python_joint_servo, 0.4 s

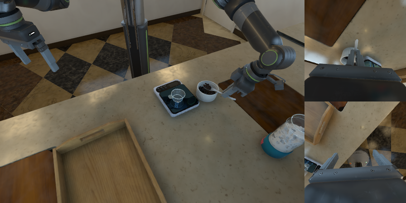R joints 53 -17 63 -6 -114 23, 599 14 232, 0 0 -100, 0 -100 0, 110. L joints 12 55 42 72 -90 43, 363 619 59, -6 -38 -92, 99 -15 0, 7. Torso joints 890. Camera 856 505 528, -59 -25 -77, -35 94 -3
right.servo_j([0.922, -0.304, 1.105, -0.106, -1.989, 0.393])
right.gripper.move(0.110)
left.servo_j([0.215, 0.952, 0.727, 1.260, -1.569, 0.742])
left.gripper.move(0.007)
torso.move(0.890)

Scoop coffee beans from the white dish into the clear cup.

right.servo_j([0.920, -0.305, 1.111, -0.108, -1.993, 0.392])
left.servo_j([0.334, 0.938, 0.528, 1.241, -1.640, 0.620])
left.gripper.move(0.000)
